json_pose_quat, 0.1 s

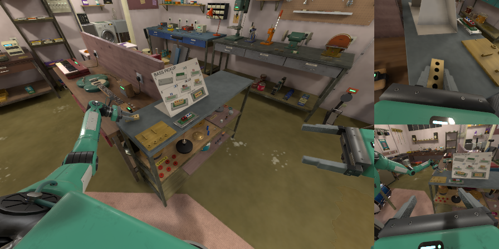R 474 -197 1156, 17 95 -26, 98 -15 10, 110. L 669 615 871, 56 -62 -55, -75 -67 -1, 35. Base. Camera 133 30 1445, 69 25 -67, 34 -94 0
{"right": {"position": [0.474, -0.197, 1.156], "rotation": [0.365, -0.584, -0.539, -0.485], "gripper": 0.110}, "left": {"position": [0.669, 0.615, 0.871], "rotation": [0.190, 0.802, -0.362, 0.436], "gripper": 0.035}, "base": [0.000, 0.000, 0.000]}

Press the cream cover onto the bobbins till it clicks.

{"right": {"rotation": [0.365, -0.583, -0.539, -0.486]}, "left": {"position": [0.669, 0.612, 0.889], "gripper": 0.027}}
